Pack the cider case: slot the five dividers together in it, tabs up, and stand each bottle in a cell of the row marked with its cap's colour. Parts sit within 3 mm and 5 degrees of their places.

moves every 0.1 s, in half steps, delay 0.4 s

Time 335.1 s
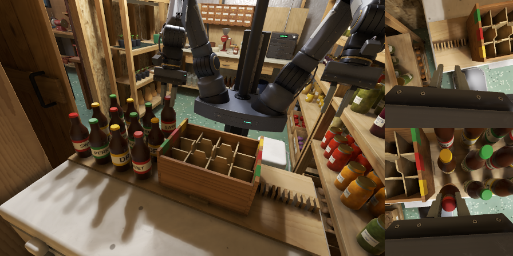C532 R479570405491597477407500537026e487475485 L596552359479594473420500560024e642474442

R558422455
R577456440
R586482434
R589498433
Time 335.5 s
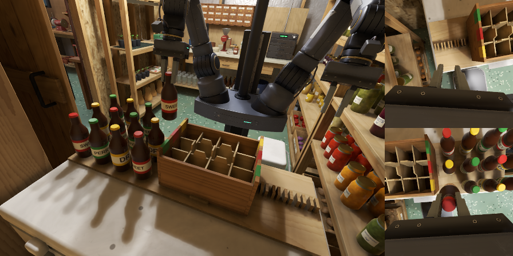C532 R481548403491597477407500536026e491474493 L596552359479594473420500560024e642474442

R591500432
R589502433
R589504433e510518405
R588504435e516522406
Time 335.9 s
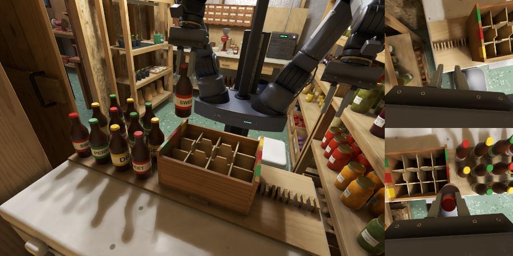C532 R497541391490597477407499537026e489474483 L596552359479594473420500560024e642474442

R589504433
R589502433
R589502433
R585504435
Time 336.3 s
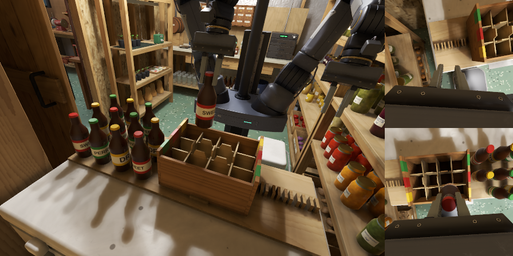C532 R515542377490597477407499537026e490477465 L596552359479594473420500560024e642474442

R578504439
R560500456
R541498473
R516496488
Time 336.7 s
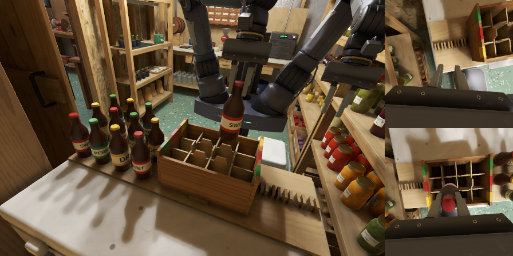C532 R533543362490597477407499537026e498482446 L596552359479594473420500560024e642474442

hold
hold
hold
R500496504
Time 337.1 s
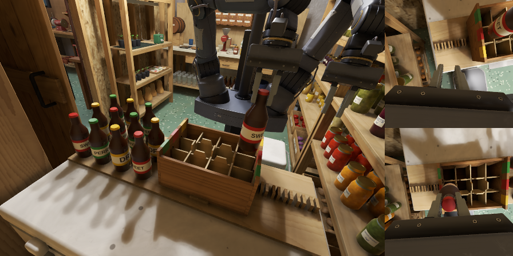C532 R545544353490597477407499537026e508488434 L597552359479594473420500560024e642474442

hold
R500500504
R500510504498500499500
R498526503
R497538505
R500544504
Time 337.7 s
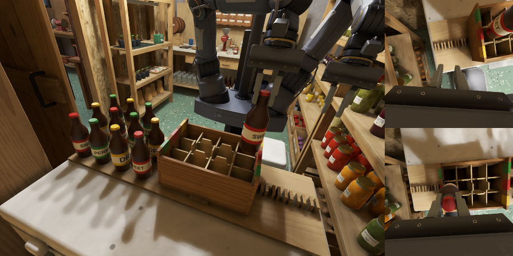C532 R545545353490597477407500536026e509488433 L597552359479594473420499560024e642474442

R500544504
R500548504
R498552503e490514485
R498564503
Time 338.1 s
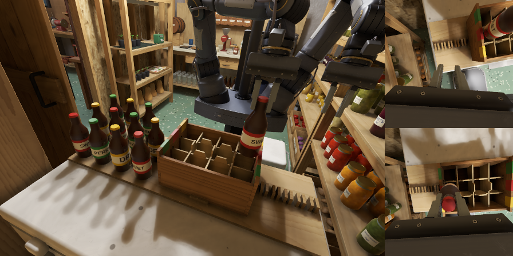C532 R545550353491597476407500537026e508488433 L597552359479594473420500560024e642474442

R500578504
R500584504
R500570504
R498550503
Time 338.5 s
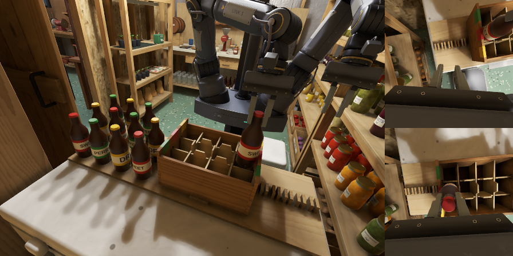C532 R545561353491597476407500536026e507490431 L597552359479594473420500560024e642474442

R500530504
R498518503500500500522
R500506504
hold
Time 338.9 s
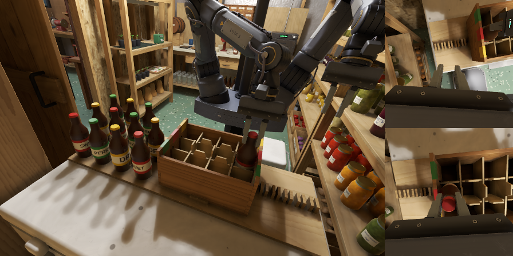C532 R545578353491597476407500536026e507494427 L597552359479594473420500560024e642473442

hold
hold
hold
hold
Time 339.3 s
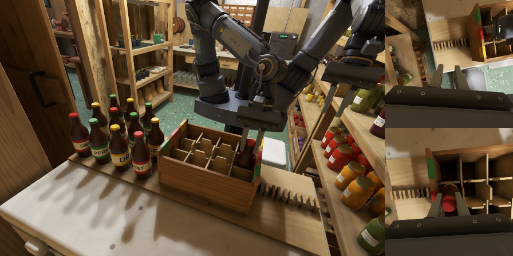C532 R545583353491597476407500537026e507496426 L597552359479594473420500560024e642473442

hold
hold
hold
R496498502
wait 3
R499482502
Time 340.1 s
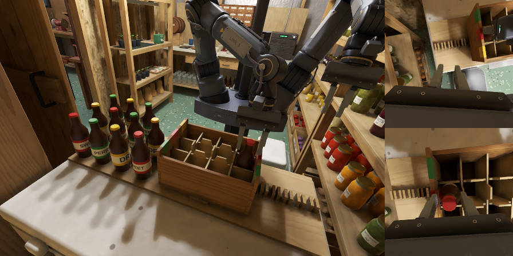C532 R545583354491597476407500536048e507496426 L597552359479594473420500560024e642473442

R498462503
R488440509
R471434516
R439450527
R413478540e438476552
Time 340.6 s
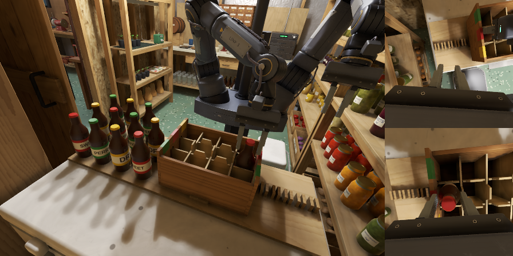C532 R545582353491597476407500536048e507495426 L597552359479594473420500560024e642473442

R392496549
R392500549
R391502551
R391502551
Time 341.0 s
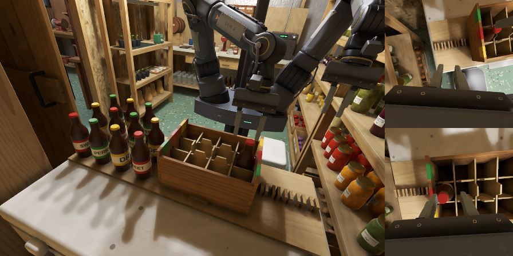C532 R539570356491597476407500536048e503490432 L597552359479594473420499560024e642473442

R389502550
R392502549
R392502549
R389502550e466496561
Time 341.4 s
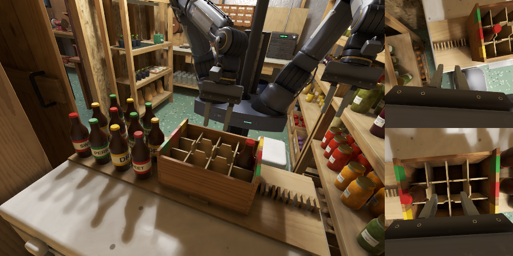C532 R517570365491597476407500536048e490486445 L596552359479594473420499560024e642474442

R395502548
R400502547
R419500537
R447500525
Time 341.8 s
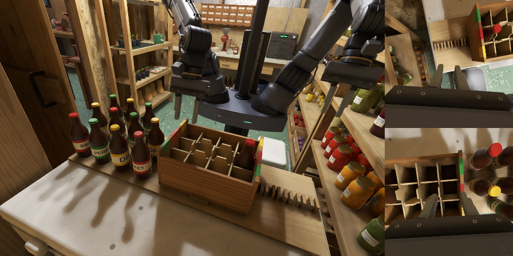C532 R494571375491597476407500536048e482483459 L596552359479594473420499560024e642474442

R475500511
hold
hold
R501498503
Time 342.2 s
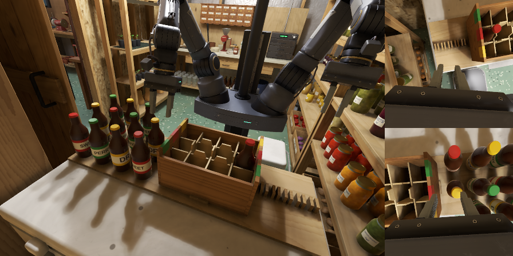C532 R474572384491597476407500536048e477482469 L596552359479594473420500560024e642474442

R500500500
R497510494
R496524486
R497542489
R498554495
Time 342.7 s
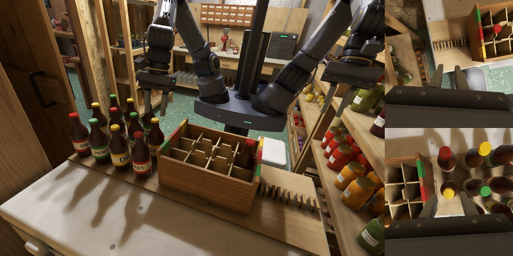C532 R471572385491597476407500536048e477482470 L596552359479594473420500560024e642474442

R500552500
R502534501
R501516503
hold
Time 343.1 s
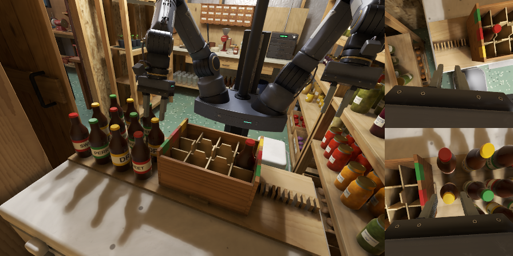C532 R470577383491597476407500536048e475484467 L596552359479594473420500560024e642474442

R501500503
R501500503500502500460
R502498501500502500460
R502498501500500500460
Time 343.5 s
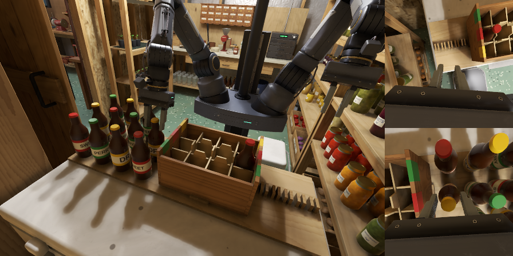C532 R470585382491597476407500536048e474486463 L596552359479594473420500560024e642474442

R502498501500498500460
hold
R501498503500500500500
hold
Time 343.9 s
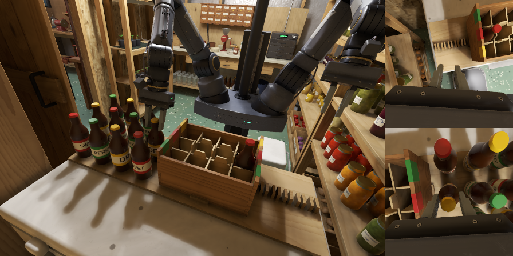C532 R470585382491597476407500537034e474486463 L596552359479594473420500560024e642474442

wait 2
R499484502
R499464502
R500430500
R501402503
R502384501
